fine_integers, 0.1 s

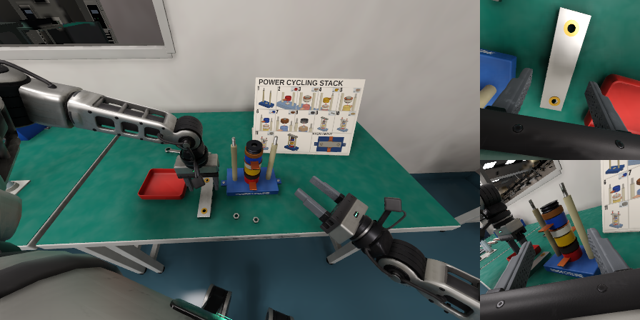R 391 -72 150, 53 84 8, 83 -51 -21, 68. L 364 222 65, 1 -1 -100, -34 94 -1, 69. Base. Head 17 46. Camera 117 24 490, 66 21 -72, 30 -95 0
39119,-7155,15020,-15708,-6603,-15103,6802,36426,22243,6522,-5484,30873,-96,6857,0,0,0,3051,8010

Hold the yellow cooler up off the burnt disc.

37468,-3212,15660,-14456,-3340,-14545,6801,36346,22271,10468,-5482,30892,-83,7092,-2,1,1,3026,7982
